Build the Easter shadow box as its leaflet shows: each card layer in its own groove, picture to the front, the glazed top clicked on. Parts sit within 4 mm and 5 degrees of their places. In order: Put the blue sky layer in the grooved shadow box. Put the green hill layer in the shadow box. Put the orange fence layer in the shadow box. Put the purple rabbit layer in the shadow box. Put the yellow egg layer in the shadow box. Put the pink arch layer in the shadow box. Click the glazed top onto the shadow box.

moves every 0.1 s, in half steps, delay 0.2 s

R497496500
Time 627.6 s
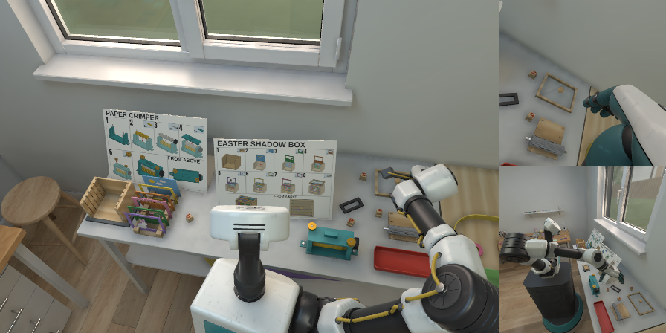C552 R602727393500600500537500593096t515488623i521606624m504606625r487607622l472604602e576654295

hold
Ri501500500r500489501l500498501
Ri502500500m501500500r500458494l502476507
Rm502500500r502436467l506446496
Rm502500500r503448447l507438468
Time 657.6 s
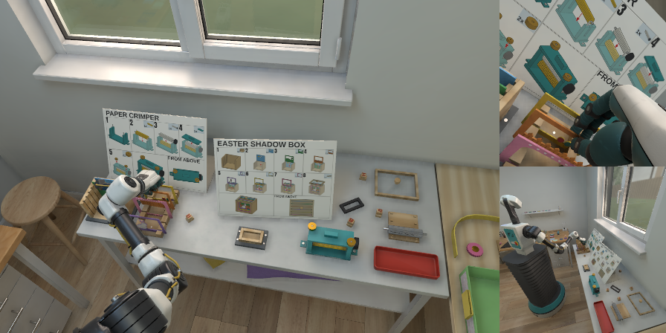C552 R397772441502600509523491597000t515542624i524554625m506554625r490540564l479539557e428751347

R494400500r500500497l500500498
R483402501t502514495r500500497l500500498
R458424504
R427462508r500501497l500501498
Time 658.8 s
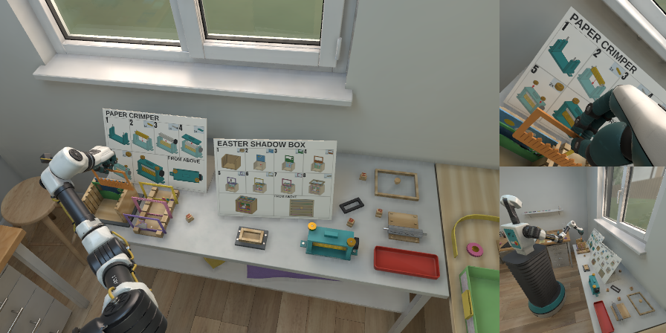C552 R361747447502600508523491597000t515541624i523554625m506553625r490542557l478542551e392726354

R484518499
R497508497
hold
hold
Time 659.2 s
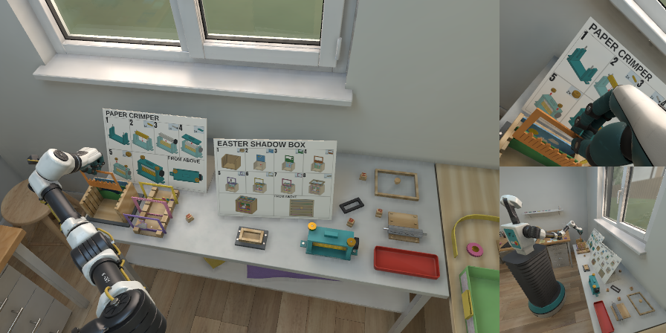C552 R353750448502600509523491597000t515541624i523553625m506553625r490542556l478542551e389723354

hold
R498498496500498500500
R498500496499496499500
R498502496499496499500
hold
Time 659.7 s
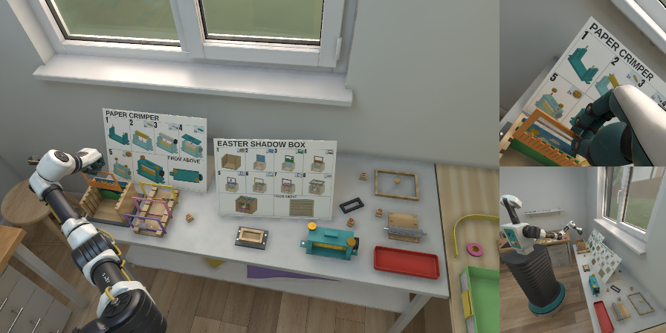C552 R353751448502600509522491597000t515541624i523553625m506553625r490542556l478542551e389724354

R501502496501498499500
R501502496
R500506494
R500506497
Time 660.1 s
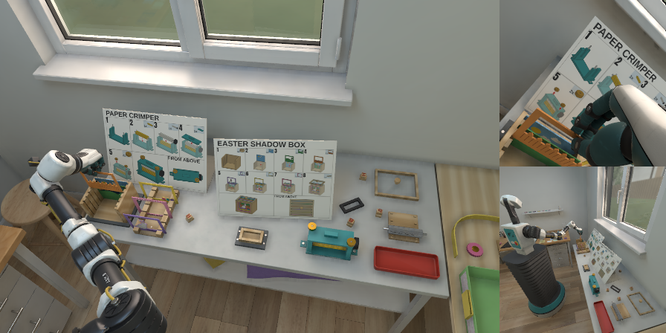C552 R353752448503600509520491598000t515541624i523553625m506553625r490542556l478542551e390724353

R500508497
R500506497
R500504497
hold
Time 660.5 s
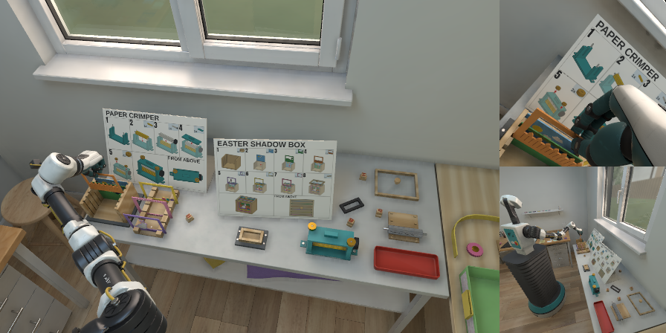C552 R353754448503600509520491598000t515541624i523553625m506553625r490542556l478542551e390725353

hold
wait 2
R501508496
R501524496503500500500
R501542493507500498500
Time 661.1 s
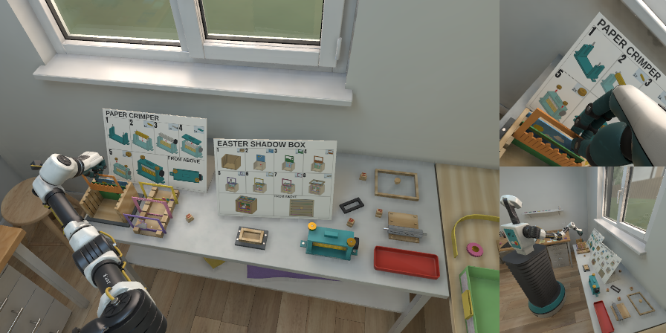C552 R353755448503600509520491598000t515541624i523553625m506553625r490542556l478542551e390725353

R498550493513500498500
R498556493518500498500
R498554493520500496500
R501548493518500495500
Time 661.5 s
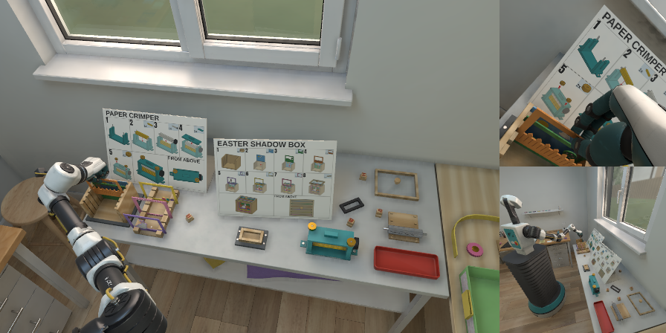C552 R353764447504599515520485597000t515541624i523553625m506553625r490542556l478542551e392731349

R500540494514500497500
R498530496510500498500
R500518497
R500508497
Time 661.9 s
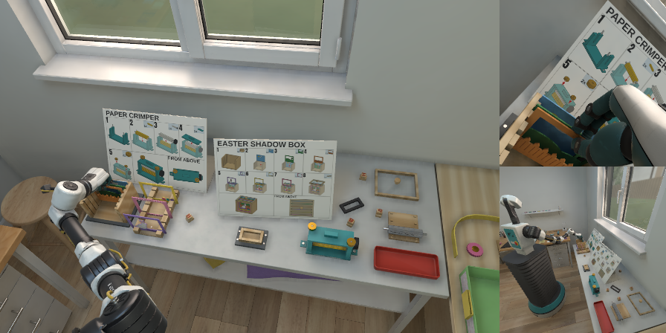C552 R353774447506596526519474595000t515541624i523554625m506553625r490542556l478542551e393735346

hold
R500496497
hold
hold
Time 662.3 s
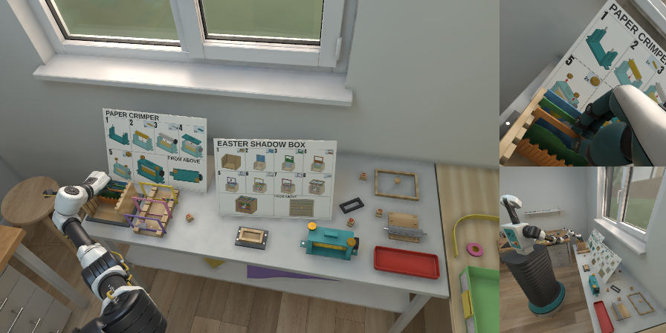C552 R353777447507596527519473594000t515541624i523554625m506553626r490542556l478542551e393736346

Rt500507498i499496499m500496498
R500494494t501500500i500499500m500499500
R500490492t500498500i500502500m500502500
R498484490t500496500i500504500m500504500
R500468492t500492500i500507499m500507499r500499502l500499501
R503454491t500494500i500507499m500506499r500497503l501497503
R525448479496500502500i500504500r500499506l501498505
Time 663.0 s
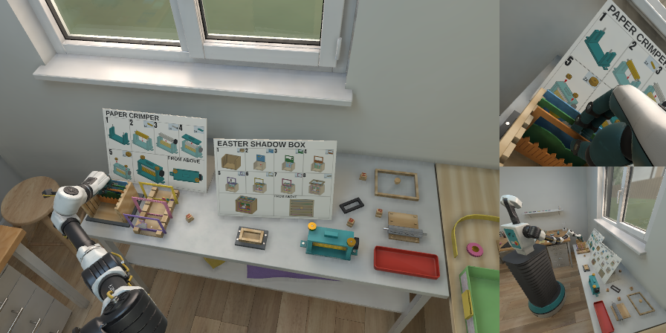C552 R353774446506596527519472594006t515537625i523558626m506558626r490542556l478541551e393737345

R548450463493500502500i500500501m501501500r500499504
R575466446490502502500i500498500m501499500r500500503
R584486436489502503500r500500502l500501503
R591496432487502502500m500499500r500500502
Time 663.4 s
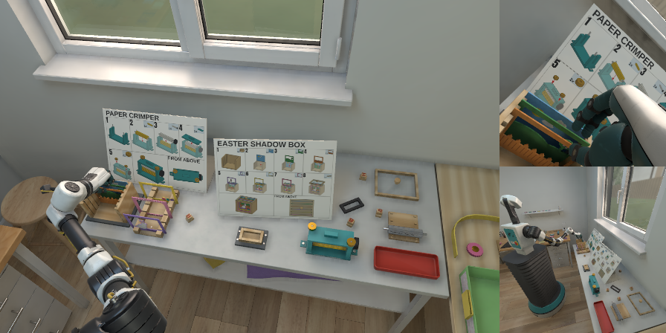C552 R361765440505597523520476595013t515533624i523561626m506562625r490540562l479539556e399744341

R592496430487502502500r500500502l500500503
R591496432487504502500r500500502
R590502433486504503500r500500502
R574518444487502502500
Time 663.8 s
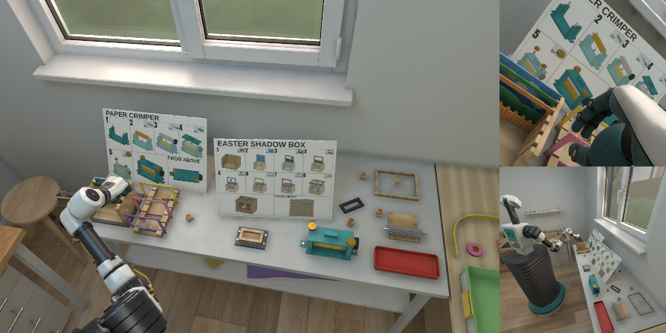C552 R380765426503599515522485596012t515533624i523561625m506561625r490540564l479539559e413755334

R554536460492502500500r500500501
R529544478
R510542493
R500534497
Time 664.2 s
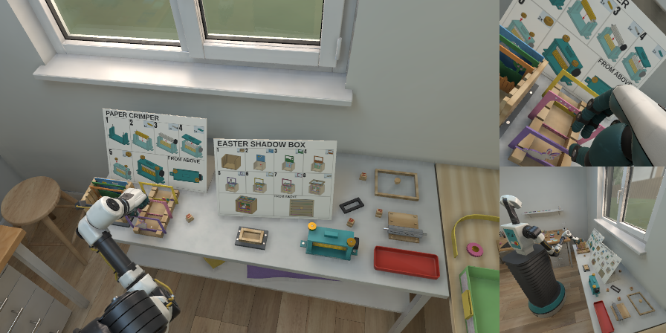C552 R392771417502600509523491597012t515533624i523561625m506561625r490540566l479539559e425760329

R499526499
R499512499
hold
hold
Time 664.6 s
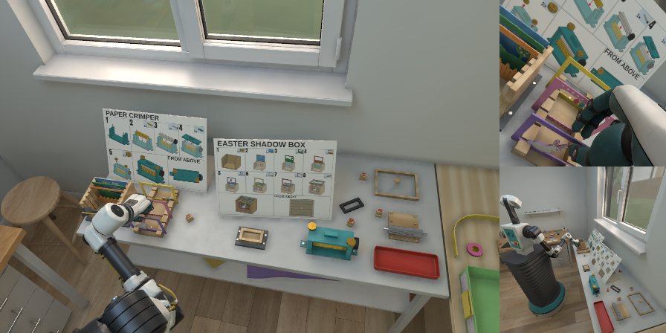C552 R392777417502600509523491597012t515533624i523561625m506561625r490540566l479539559e426761327

hold
Rt500505500i500496500m500495500
hold
Rt500505500i500496500m500495500
Rt500505500i500496500m500495500
Rt500505500i500496500m500495500
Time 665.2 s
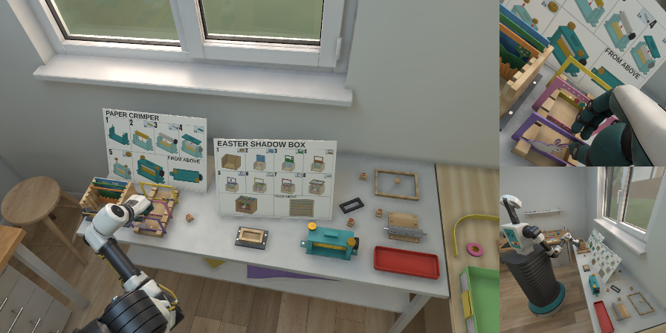C552 R392777417502600509523491597005t515537625i523557625m506557625r490540566l479539559e427761327

Rt500505500i500496500m500495500
Rt500502499i500498500m500498499
Rt501508497i499498499m499496498r500500499
Rt501514495i499496498m499494496r500500497l500500497
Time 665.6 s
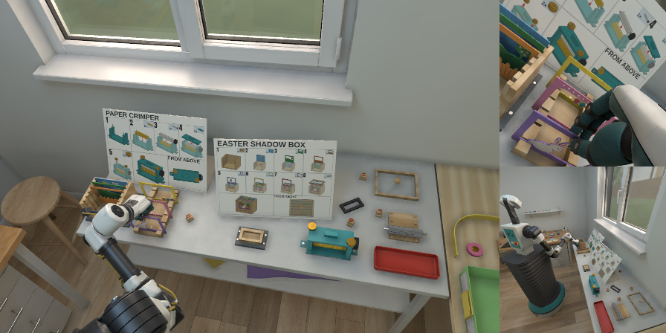C552 R392777417502600509523491597000t515539625i524554626m507553626r490540566l479539559e426761327

Rt502517494i499495498m499493496l501500497
R500488497i499495498r500500497
R500472497i499494498m499492496r500500497l501501498
R500450497t502514495l501500498
